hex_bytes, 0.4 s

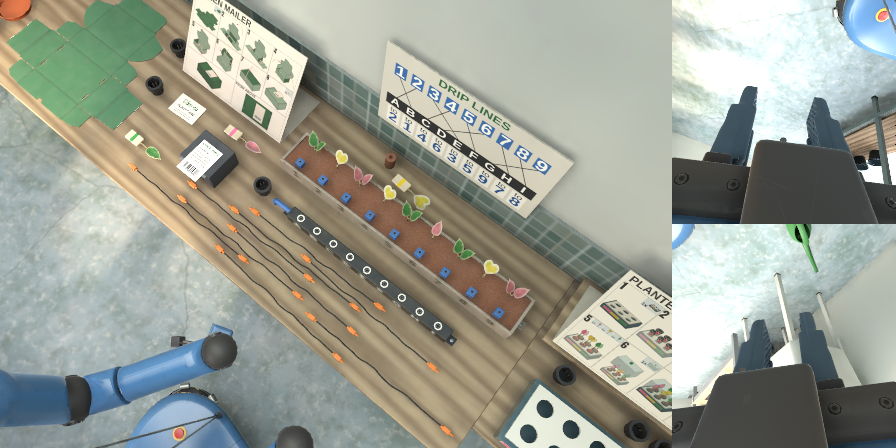R -50 1404 -110, 15 90 -40, 99 -12 10, 28. L -309 1405 212, -28 94 21, -33 11 -94, 46. Base. Camera 1510, 0 94 35, 100 0 0

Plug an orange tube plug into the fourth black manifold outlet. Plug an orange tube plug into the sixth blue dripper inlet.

7D27FF8237F97FC7C9B4981382680F80E7F981782D800800800
